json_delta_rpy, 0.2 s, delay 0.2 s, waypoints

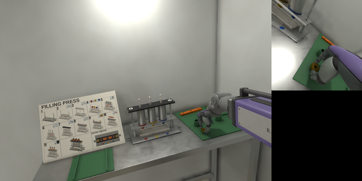R 650 -53 888, 0 0 -100, 100 0 0, 7, tips 15 27 121, 17 64 122, 6 34 82, -9 30 74, -17 31 65. Base. Camera 8 356 1366, 95 -12 -29, -16 -98 -14

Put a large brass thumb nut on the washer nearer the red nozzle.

{"arm": {"position": {"x": 6.6, "y": 23.7, "z": 80.3}, "grip": 0.00, "thumb": {"thumb_x": 2.1, "thumb_y": 16.4, "thumb_z": -5.4}, "index": {"index_x": 2.1, "index_y": -17.3, "index_z": -4.9}, "middle": {"middle_x": 0.0, "middle_y": -1.8, "middle_z": -6.5}, "ring": {"ring_x": 0.1, "ring_y": -1.7, "ring_z": -6.2}, "little": {"little_x": 1.4, "little_y": -0.7, "little_z": -6.6}}, "base": {"forward": 0.6, "left": 0.3, "turn_left": 0.0}}
